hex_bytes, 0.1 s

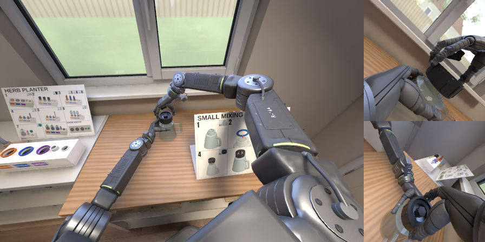R -87 415 498, 2 100 0, -98 2 -19, 75, tips 13 -4 104, 21 84 105, 5 83 105, -8 35 47, -18 35 43. L -92 480 496, 88 7 47, 47 0 -88, 80, tips 14 9 103, 18 -82 105, 4 -84 106, -10 -86 103, -23 -88 85. Base. Head -29 43. Camera 1375, 0 68 74, 100 0 0

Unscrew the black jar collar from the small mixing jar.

8008008008127EAA430008008008007F480980080080080080080D8268007E681A800800800800800800324800800800800800800800800800800800800800800800800800800800800
